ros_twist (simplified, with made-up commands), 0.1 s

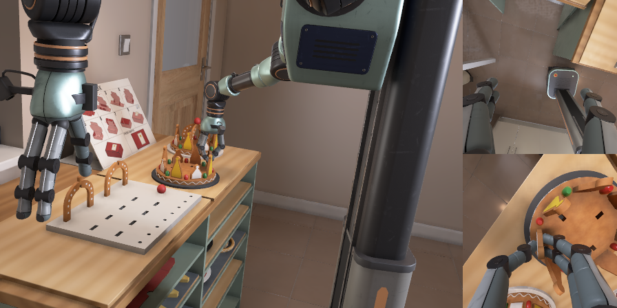R 316 -681 81, 3 2 -100, 84 54 4, 3, tips 0 -10 145, 12 10 147, -12 9 147. L 387 343 344, 0 0 -100, 0 -100 0, 126, tips 0 75 145, 12 -74 147, -12 -74 147. Base. Camera 144 881 573, 6 -96 -29, -99 -9 10

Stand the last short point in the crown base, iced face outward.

right_twist: {linear: {x: 0.006, y: -0.004, z: -0.005}, angular: {x: 0.09, y: -0.02, z: 0.09}}
right_gripper: {position: 0.000}
right_thumb: {thumb_x: 0.000, thumb_y: 0.000, thumb_z: 0.000}
right_index: {index_x: 0.000, index_y: 0.000, index_z: 0.000}
right_middle: {middle_x: 0.000, middle_y: 0.000, middle_z: 0.000}
left_twist: {linear: {x: 0.000, y: 0.000, z: 0.000}, angular: {x: 0.00, y: 0.00, z: 0.00}}
left_gripper: {position: 0.126}
left_thumb: {thumb_x: 0.000, thumb_y: 0.000, thumb_z: 0.000}
left_index: {index_x: 0.000, index_y: 0.000, index_z: 0.000}
left_middle: {middle_x: 0.000, middle_y: 0.000, middle_z: 0.000}
cmd_vel: {linear: {x: 0.000, y: 0.000}, angular: {z: 0.00}}
